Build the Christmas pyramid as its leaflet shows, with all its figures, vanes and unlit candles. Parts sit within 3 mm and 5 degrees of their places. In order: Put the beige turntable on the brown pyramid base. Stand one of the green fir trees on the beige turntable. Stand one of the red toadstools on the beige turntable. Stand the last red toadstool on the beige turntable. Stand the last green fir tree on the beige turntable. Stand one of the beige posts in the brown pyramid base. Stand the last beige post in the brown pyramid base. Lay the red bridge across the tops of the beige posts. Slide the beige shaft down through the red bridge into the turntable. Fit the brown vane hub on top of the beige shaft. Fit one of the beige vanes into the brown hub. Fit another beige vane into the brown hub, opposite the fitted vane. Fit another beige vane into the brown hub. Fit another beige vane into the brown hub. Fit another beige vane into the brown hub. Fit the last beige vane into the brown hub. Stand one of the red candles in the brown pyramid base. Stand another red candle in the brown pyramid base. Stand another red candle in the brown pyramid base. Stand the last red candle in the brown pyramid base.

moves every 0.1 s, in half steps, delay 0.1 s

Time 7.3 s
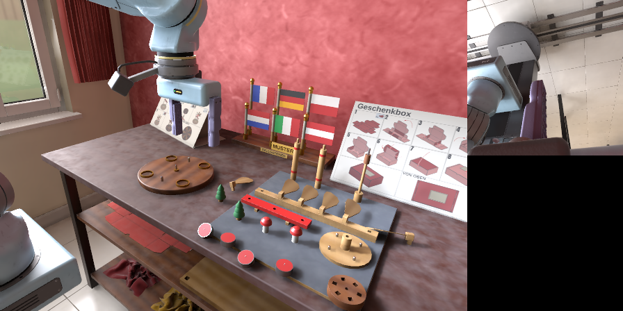C525 R480544364500600500581499441072e399481364

hold
B500497500
B500490500
B500479500
B500469500
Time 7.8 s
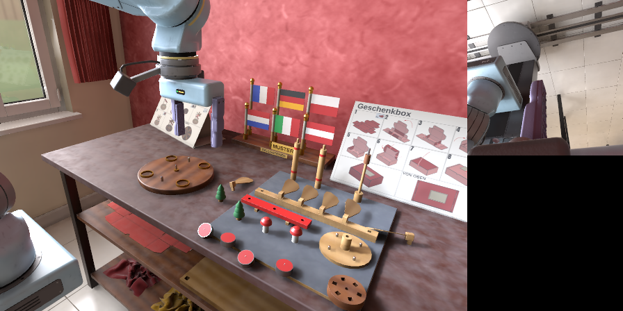C525 R482544363501600499581499441072e401481363

B501460500
B501452499
B500445499
B501440499
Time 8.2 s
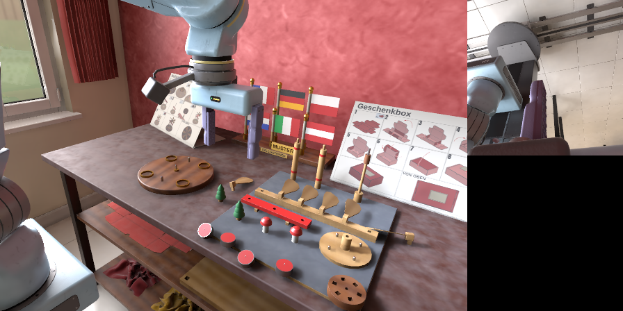C525 R497544352501600499580499441072e414481353

B501438500
B500437500
B501436500
B501438499
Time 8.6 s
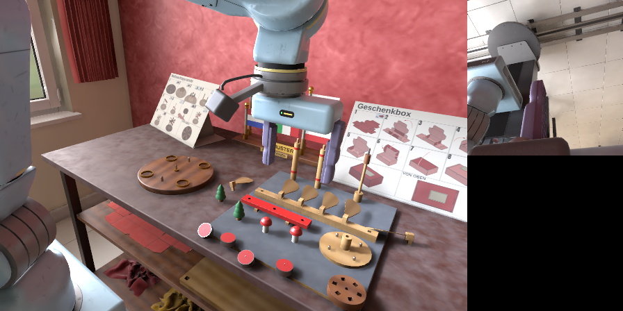C525 R519544335501600500580499441072e436481337

B501441499
B501446499
B500453500
B501460500
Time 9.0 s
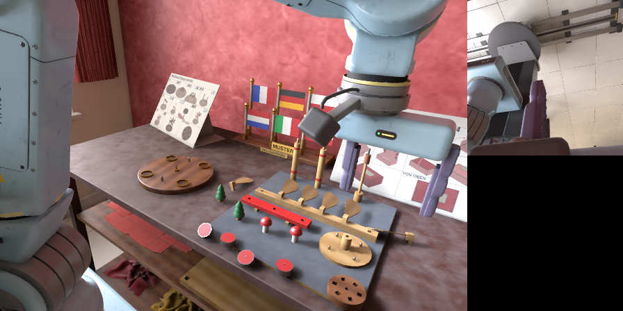C525 R540544320500600500580499440072e458481321

B501469500
B500479500
B500490500
hold
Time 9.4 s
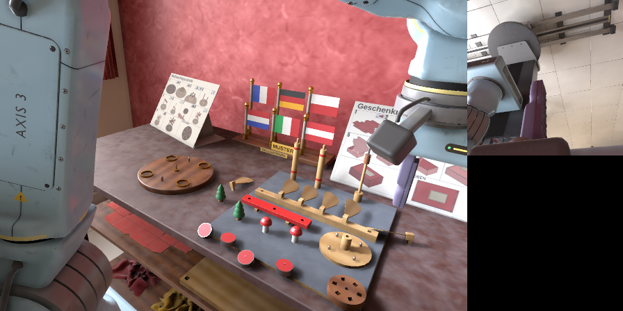C525 R550544312500600500580499440072e470481313

hold
hold
hold
hold
R504512513500500500464
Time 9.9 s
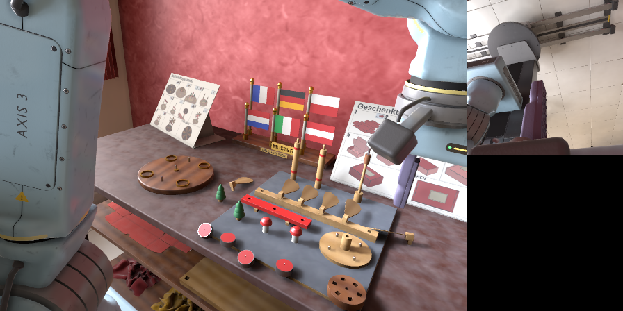C525 R550544313500600500580499440072e470481313

R506528529
R511546551
R514556565
R517564572
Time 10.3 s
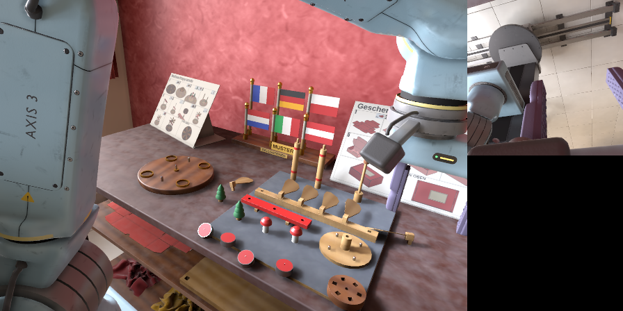C525 R552549319500600500580499440049e473481314

R517568572
R517566572
R515566575500498500500
R515568575
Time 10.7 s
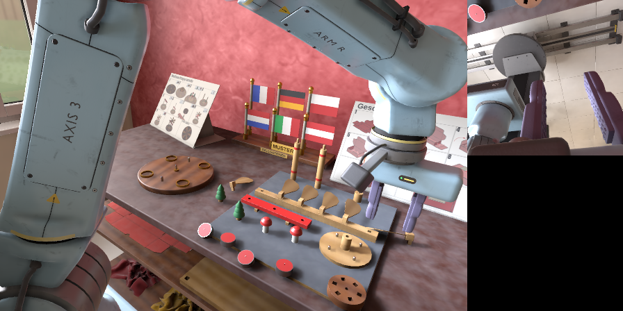C525 R556564335500600500580499441036e482484318

R517566574
R517566574
R517568574
R517566572
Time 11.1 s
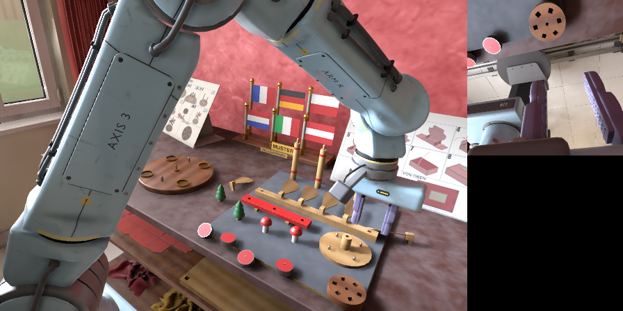C525 R560579351500600500581500441036e493490325

R517566574
R517566574
R517566572
R516564570
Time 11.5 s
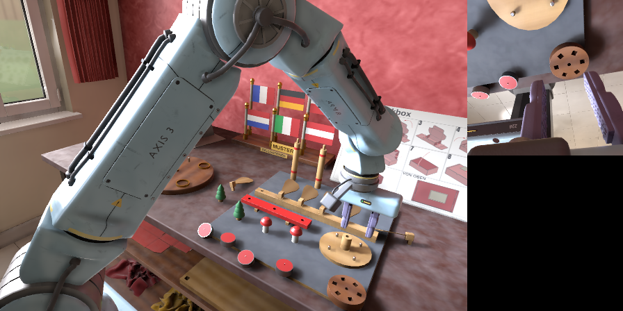C525 R564594368500600500581500441036e505499335

R515562566500498500500
R511548551
R507530533
R504514515
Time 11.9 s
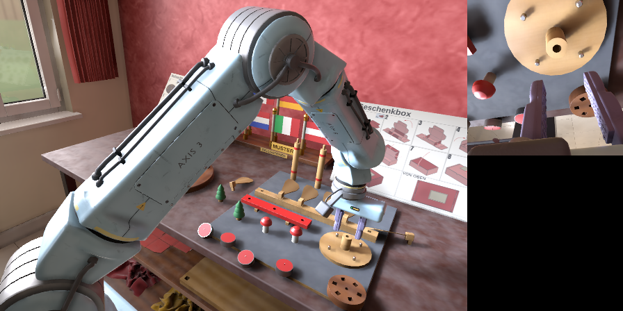C525 R567607382500600500581500442036e513509345

hold
R500500500
hold
hold
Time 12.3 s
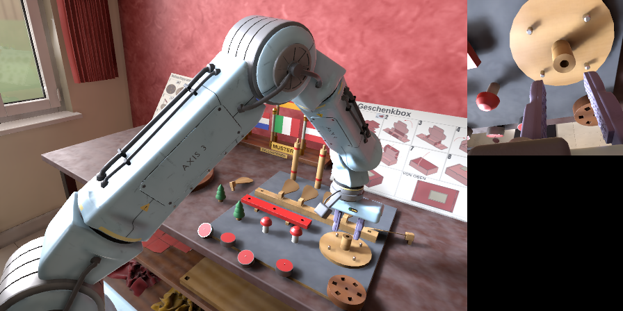C525 R567609384500600500581500442036e514510346

hold
R509508504
R516518506
R516530506499500498500
R511534503
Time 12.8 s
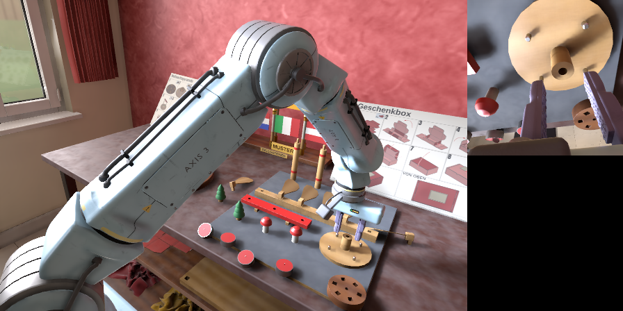C525 R569610385500600500581500442036e515512347

R508530500
R505522496
R501510498
R500504500
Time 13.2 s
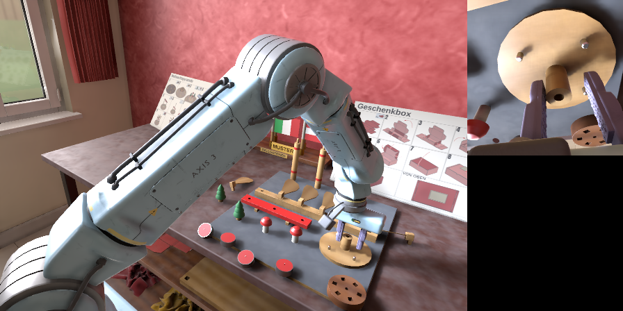C525 R571617385501600500581499442036e518516349

hold
hold
R500500500502500499464
hold
hold
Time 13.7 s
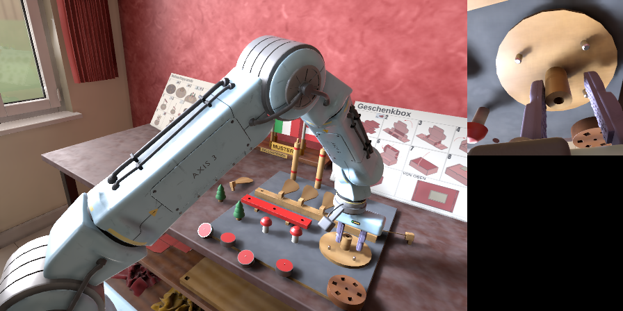C525 R571617385501600500581499442035e518516349

hold
hold
hold
R500490500
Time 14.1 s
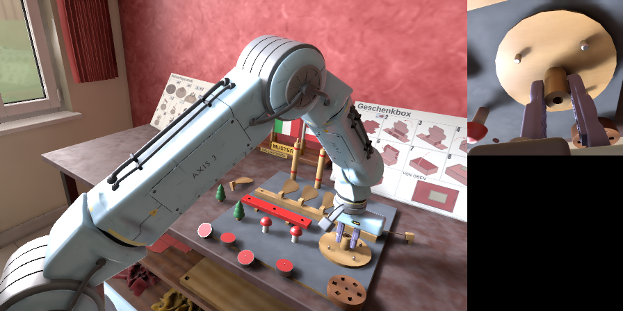C525 R571617385501600501581500442021e518516348

R500470500
R500442500
R499416502
R480414516
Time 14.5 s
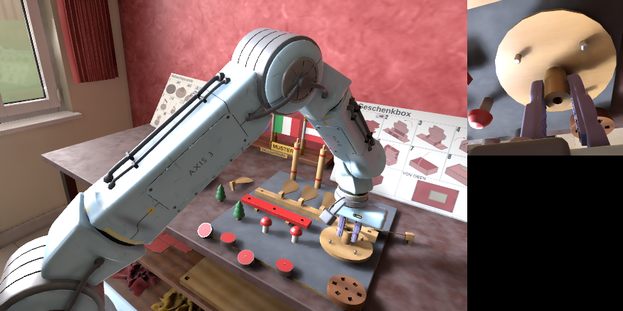C525 R571611385501600501581500442021e516513347

R452434537498498501500e461464501
R430458553498496501500e460470512
R422482560501494502500e459478522
R418496563e460484528
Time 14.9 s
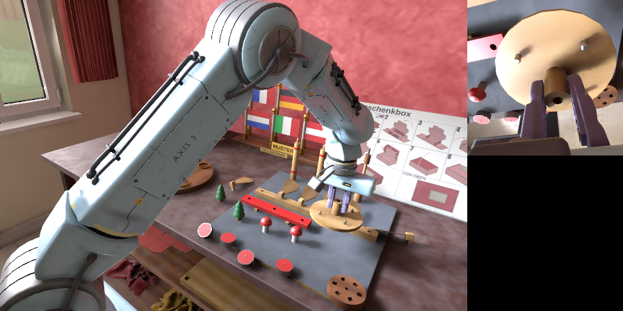C525 R562596392501600500582499443021e507505347

R416504564500496500500
R414506564500494500500
R414506564
R416506564500496500500
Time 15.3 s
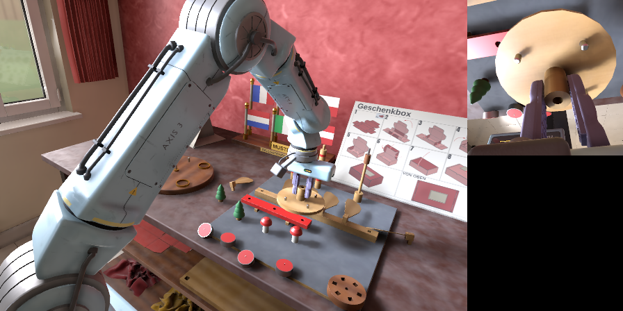C525 R544596406501600500584500446021e499502354

R416506564500496500500
R418506563500496500500
R418506563500496500500
R416504564500494500500
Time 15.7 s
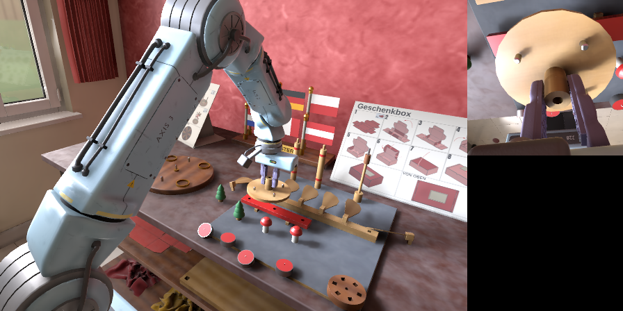C525 R525597420501600500586500448021e491502362

R416506564
R416506564500496500500
R416506564500496500500
R416506564500496500500
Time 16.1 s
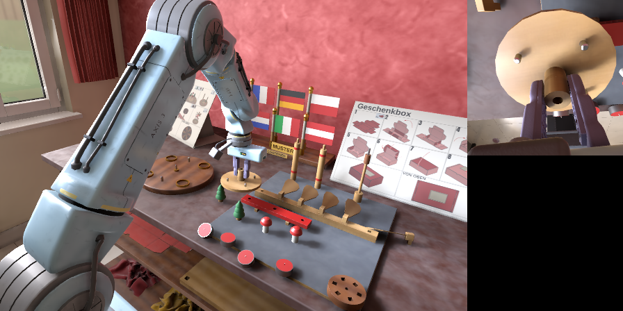C525 R507599435501600500587499452021e483504371

R414508564500494500500
R418506561
R416506562501496502500
R414506564501496502500
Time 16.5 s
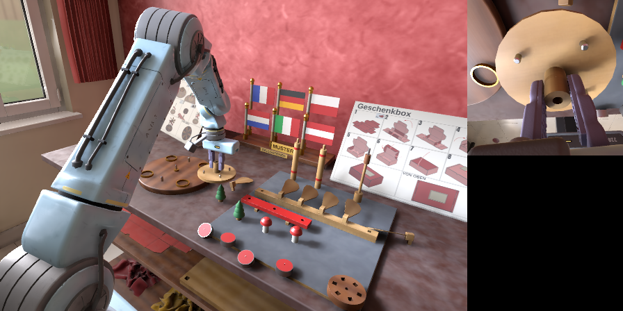C525 R488600449501600500589499454021e474508380

R416506564500496500500
R416506564500494500500e463540546
R416506564500494500500e463544544
R418508563500496500500
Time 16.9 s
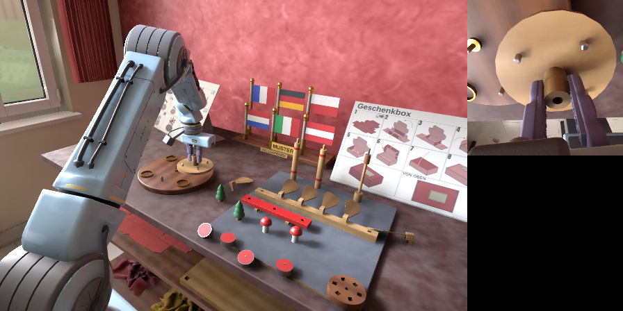C525 R470601463500600500591500458021e466516390

R416506562500496500500
R433514550
R461524530
R485524513
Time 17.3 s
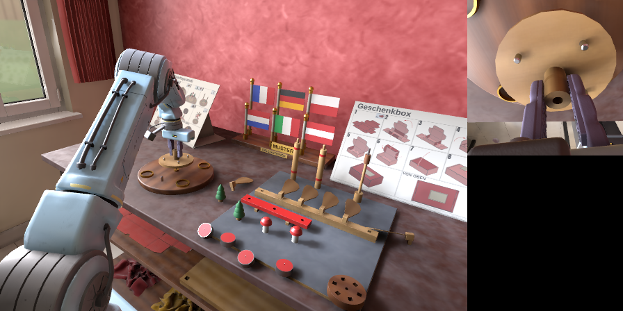C525 R453604476500600499592499460021e456527400

hold
R500502500500498500500
hold
hold
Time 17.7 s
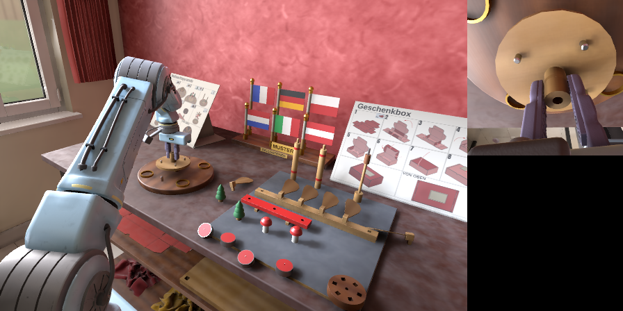C525 R451607478500600500592500461021e455530402

R507504504502500499500
R513508511504500499500
R511510509
R505510503
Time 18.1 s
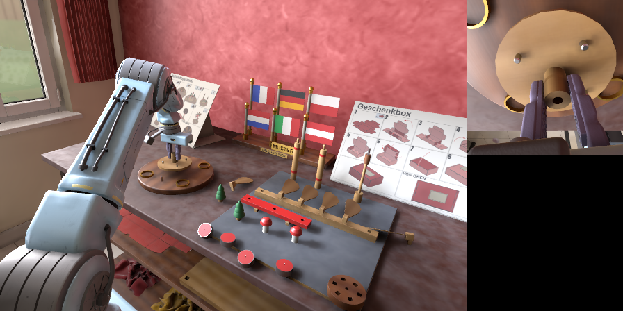C525 R452608479500600501592500461021e455531402

R502512499
R500516500
R500518500
R500518500
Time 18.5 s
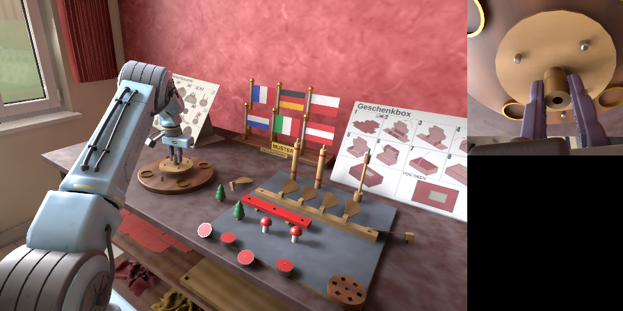C525 R453610480501600501592500461021e456532403

R500510500
hold
hold
R500500500
hold
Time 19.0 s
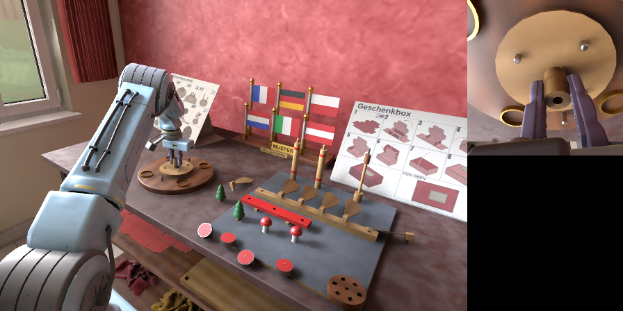C525 R453613480501600501592500461021e456533403

R499500498500500500510
R500500500500500500506
R500500500
hold
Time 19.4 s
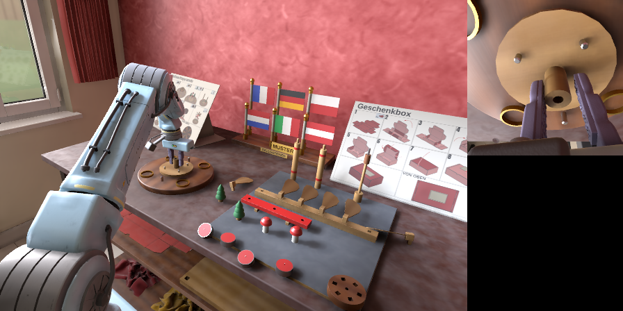C525 R453613480501600501592500461027e456533403

hold
hold
R498484501500500500517
R498466501
R503446495500496500500
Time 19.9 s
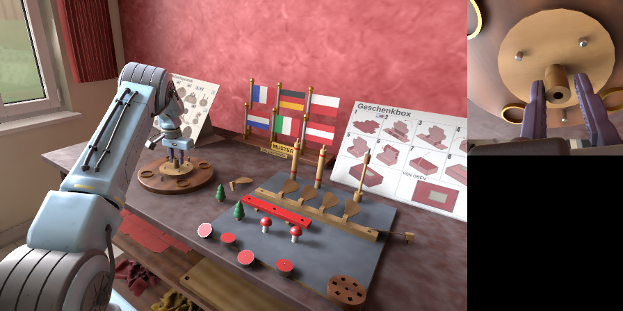C525 R453611480501600501592500461030e456533403

R514438483500492500500
R538456458500484500500
R558486435498474501500
R568502424498470501500
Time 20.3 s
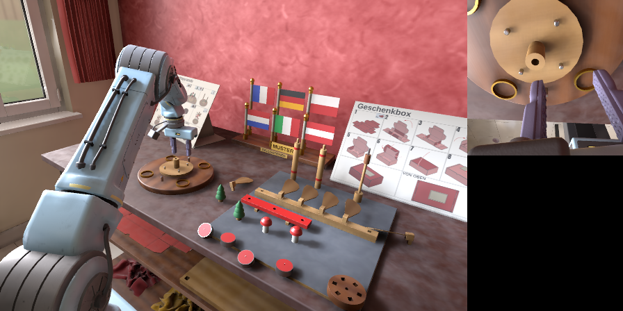C525 R458601473501600501595500470044e458524398

R565504423500470500500
R563504424498470501500
R568504424498470501500
R568504424500468500500
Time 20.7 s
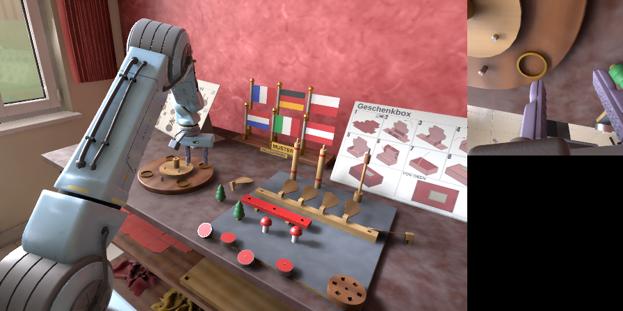C525 R473602456500600501600500493044e469512386

R565504423500470500500
R562504426498472501500e548474449
R560508433498472501500
R543518452500480500500
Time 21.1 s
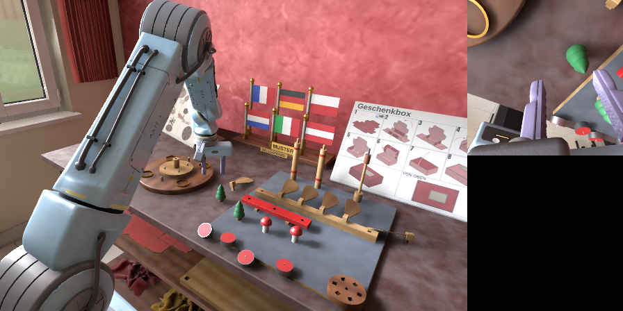C525 R487603439500600500599500516044e479505375

R519524478500490500500
R506518492
hold
R500500500
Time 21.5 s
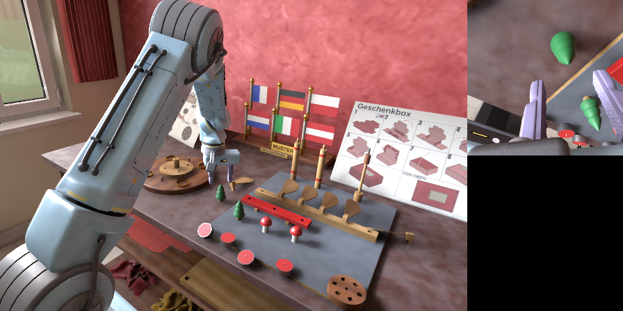C525 R491607434500600500597500524044e484505372

hold
hold
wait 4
R501512512
R504526520
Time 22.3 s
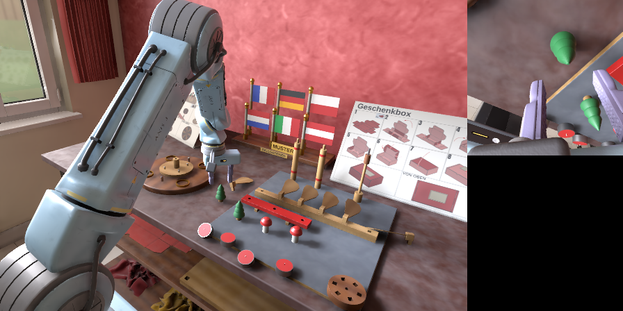C525 R491607435500600500597500523044e484505372

R502538516
R502542508
R503546503501500498500
R502544501
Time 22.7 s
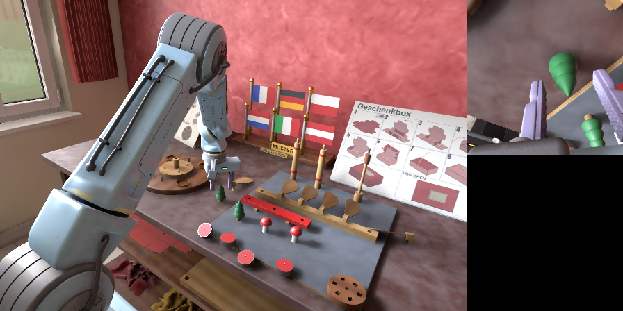C525 R492615438500600500597500523044e485510377

R502536499
R504528501
R504518501
R502506499
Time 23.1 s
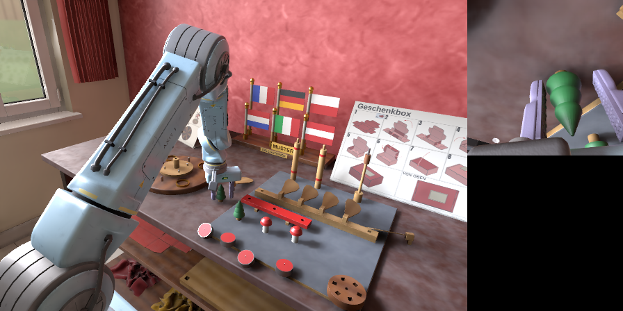C525 R492623438501600501597499523044e486514381

hold
hold
R500500500500500500460
R500500500500500500460
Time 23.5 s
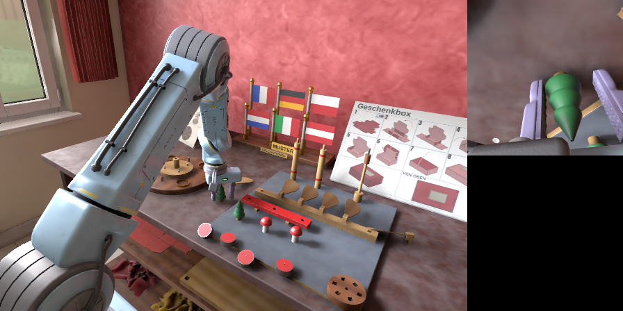C525 R492623438501600501597499523044e486515381

R500500500500500500460
R500500500500500500466
hold
hold
